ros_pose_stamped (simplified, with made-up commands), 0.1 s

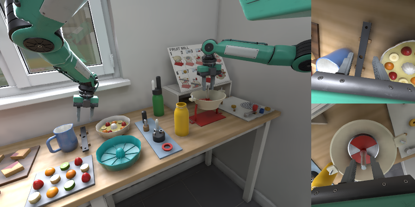R 532 -95 184, 0 0 -100, -10 -99 0, 34. L 620 563 102, -6 30 -95, 20 -93 -30, 46. Base. Camera -135 365 440, 90 -22 -39, -27 -96 -8
right_pose: {position: {x: 0.5324, y: -0.0952, z: 0.1844}, orientation: {x: 0.999, y: -0.052, z: 0.000, w: 0.001}}
right_gripper: {position: 0.0342}
left_pose: {position: {x: 0.6204, y: 0.5631, z: 0.1020}, orientation: {x: -0.983, y: -0.102, z: 0.013, w: 0.152}}
left_gripper: {position: 0.0464}
base: {forward: 0.0000, left: 0.0000, turn_left: 0.000}

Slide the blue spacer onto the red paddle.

right_pose: {position: {x: 0.5317, y: -0.0967, z: 0.2212}, orientation: {x: 0.997, y: -0.078, z: 0.000, w: 0.001}}
right_gripper: {position: 0.0435}
left_pose: {position: {x: 0.6203, y: 0.5632, z: 0.1020}, orientation: {x: -0.983, y: -0.102, z: 0.014, w: 0.152}}
